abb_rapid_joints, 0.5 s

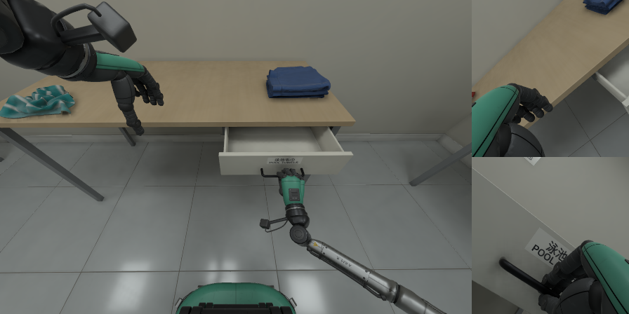R joints 16 42 -51 102 -83 -53 119, 539 -174 686, 85 0 -53, 53 -1 85, 0, tips 16 40 123, 22 53 126, 5 51 125, -13 56 122, -28 54 110. L joints 131 70 -94 132 76 -77 58, 484 187 1003, 9 -1 -100, -99 10 -9, 79, tips 15 1 125, 21 -94 126, 3 -94 125, -12 -95 122, -28 -95 107. Torso joints 159. Base. Head 0 35. Camera 192 0 1195, 66 0 -75, 0 -100 0
T_ROB_R: MoveAbsJ [15.8,42.4,-50.6,102.0,-83.3,-53.2,119.0], vmax, fine, tool0;
T_ROB_R: g_MoveTo 0.0;
T_ROB_R: Set_thumb [15.7,39.7,122.7];
T_ROB_R: Set_index [22.4,52.7,126.3];
T_ROB_R: Set_middle [4.6,50.9,125.5];
T_ROB_R: Set_ring [-13.0,55.9,121.5];
T_ROB_R: Set_little [-27.6,54.1,109.6];
T_ROB_L: MoveAbsJ [130.9,70.4,-94.1,131.6,75.8,-76.6,58.2], vmax, fine, tool0;
T_ROB_L: g_MoveTo 79.5;
T_ROB_L: Set_thumb [15.1,0.6,124.5];
T_ROB_L: Set_index [20.9,-93.9,125.6];
T_ROB_L: Set_middle [3.5,-93.9,125.1];
T_ROB_L: Set_ring [-12.4,-94.6,121.7];
T_ROB_L: Set_little [-27.5,-95.4,106.8];
Set_torso [159.0];
Set_base [0.0,0.0,0.0];
Set_head [0.0,35.1];

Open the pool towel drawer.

T_ROB_R: MoveAbsJ [9.5,45.8,-51.5,108.1,-85.8,-57.9,119.2], vmax, fine, tool0;
T_ROB_R: Set_thumb [19.5,68.2,108.4];
T_ROB_R: Set_index [18.5,29.5,115.5];
T_ROB_R: Set_middle [4.9,41.9,120.5];
T_ROB_R: Set_ring [-12.4,51.1,119.3];
T_ROB_R: Set_little [-26.6,50.8,108.5];
T_ROB_L: MoveAbsJ [131.0,70.6,-94.0,131.9,75.9,-76.7,58.3], vmax, fine, tool0;
T_ROB_L: g_MoveTo 79.4;
T_ROB_L: Set_thumb [15.5,0.0,124.6];
T_ROB_L: Set_index [20.8,-93.4,125.6];
T_ROB_L: Set_middle [3.5,-93.7,125.1];
T_ROB_L: Set_ring [-12.3,-94.4,121.7];
T_ROB_L: Set_little [-27.4,-95.7,107.1];
